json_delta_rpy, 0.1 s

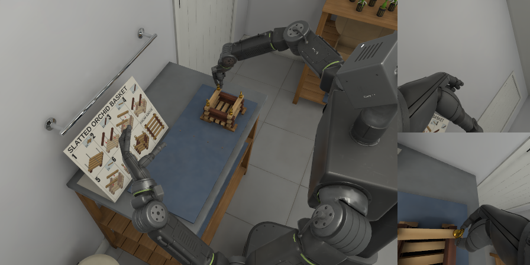R 525 -507 128, -21 24 -95, 70 -64 -32, 8, tips 11 25 105, 12 55 106, 5 36 62, -8 34 55, -18 32 50. L 567 115 511, -7 -99 15, -95 2 -30, 81, tips 13 10 103, 18 -89 104, 3 -89 105, -11 -90 102, -24 -88 86. Base. Camera 280 551 1195, 19 -57 -80, -95 -30 0

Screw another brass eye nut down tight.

{"right": {"position": {"x": 0.6, "y": 0.1, "z": 8.5}, "rotation": {"roll": -0.3, "pitch": 0.2, "yaw": 2.6}, "grip": 0.00}}
